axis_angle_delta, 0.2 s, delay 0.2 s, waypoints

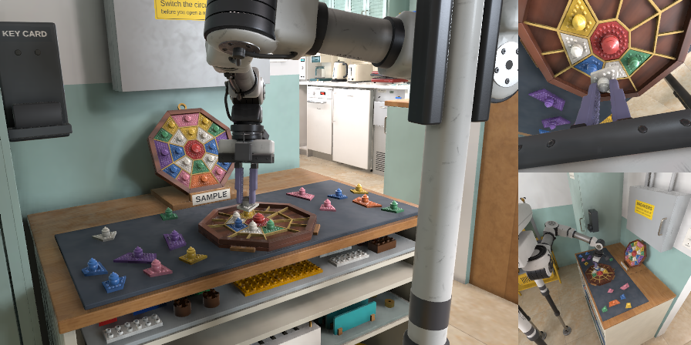R 549 279 89, -19 10 -98, -45 -89 -1, 15. Base. Camera -309 513 365, 93 -29 -24, -30 -95 -3

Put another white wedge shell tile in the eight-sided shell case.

position: -0.4 -5.4 -0.6; rotation: -0.02 -0.03 1.00 7.6; gripper: 0.0
base: 0.0 0.0 0.0
